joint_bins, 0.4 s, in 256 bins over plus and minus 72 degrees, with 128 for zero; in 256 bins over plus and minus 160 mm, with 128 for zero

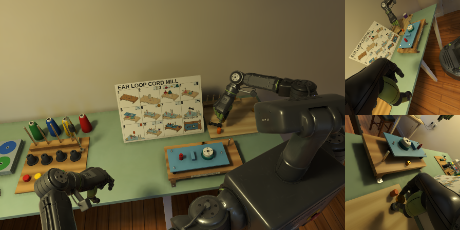R joints 81 41 -94 64 126 -76 -93, 516 -220 839, 1 0 -100, -30 95 0, 9, tips 15 29 124, 15 62 126, 7 45 63, -10 42 56, -22 41 51. L joints 76 99 -68 102 127 -80 -63, 332 432 996, -1 -1 -100, -40 92 0, 25, tips 15 -19 125, 15 -74 125, 7 -44 74, -10 -41 66, -21 -39 60. Torso joints 380. Base. Camera -144 405 1770, 63 -32 -71, -48 -88 -3

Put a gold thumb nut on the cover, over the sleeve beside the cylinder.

135 115 124 144 121 99 95 0 128 128 128 128 128 128 128 128 128 128 128 128 128 128 128 128 128 128 128 128 128 128 66 128 128 128 128 128 128 128 128 128 128 128 128 128 128 128 128 128 128 128
